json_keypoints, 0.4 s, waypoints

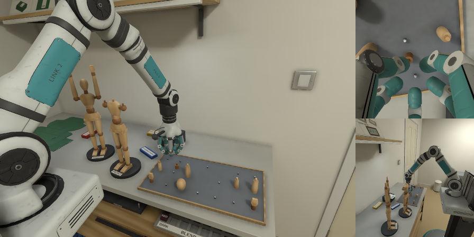R 548 -167 116, -1 0 -100, 96 28 0, 31, tips 0 -24 147, 22 -7 146, 14 19 146, -14 19 146, -22 -7 146. Camera -141 -408 600, 88 26 -41, 26 -96 -4
{"arm": {"points": [548.8, -167.2, 235.6, 523.8, -174.1, 115.7, 572.6, -160.1, 115.5], "thumb": [0.0, -23.6, 146.6], "index": [22.0, -7.2, 146.0], "middle": [13.7, 18.9, 146.5], "ring": [-13.5, 18.8, 146.1], "little": [-22.3, -7.1, 146.4]}}

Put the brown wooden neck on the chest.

{"arm": {"points": [563.5, -183.9, 175.3, 539.0, -192.3, 55.4, 587.9, -176.5, 55.3], "thumb": [0.0, -23.7, 146.6], "index": [22.3, -7.1, 145.9], "middle": [14.3, 19.4, 146.3], "ring": [-13.8, 19.1, 146.2], "little": [-22.8, -7.3, 146.2]}}
